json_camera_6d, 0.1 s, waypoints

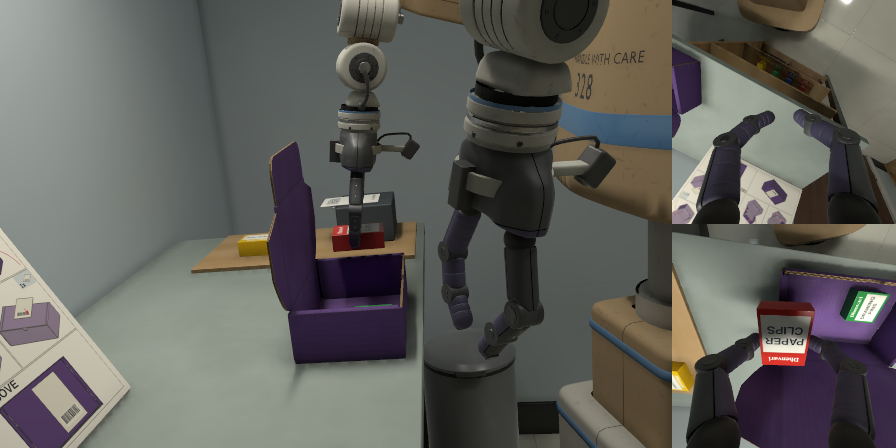R 29 10 941, -2 97 26, -6 25 -97, 50, tips 0 -33 146, 0 33 147. L 107 77 485, -5 90 42, 35 41 -84, 21, tips 0 19 146, 0 -19 146. Base. Camera 344, -11 -96 -24
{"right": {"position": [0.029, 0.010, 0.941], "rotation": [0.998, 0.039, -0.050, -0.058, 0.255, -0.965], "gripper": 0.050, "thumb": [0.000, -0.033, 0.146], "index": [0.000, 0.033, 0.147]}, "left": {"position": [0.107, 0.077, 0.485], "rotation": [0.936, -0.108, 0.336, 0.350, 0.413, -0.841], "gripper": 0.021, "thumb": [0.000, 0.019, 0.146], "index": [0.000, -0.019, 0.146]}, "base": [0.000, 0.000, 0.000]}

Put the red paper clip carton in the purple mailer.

{"right": {"position": [0.016, 0.047, 0.885], "rotation": [0.995, 0.051, -0.083, -0.093, 0.251, -0.964], "gripper": 0.035, "thumb": [0.000, -0.023, 0.144], "index": [0.000, 0.018, 0.143]}, "left": {"position": [0.107, 0.077, 0.484], "rotation": [0.932, -0.121, 0.342, 0.360, 0.418, -0.834], "gripper": 0.021, "thumb": [0.000, 0.019, 0.146], "index": [0.000, -0.018, 0.146]}, "base": [0.000, 0.000, 0.000]}
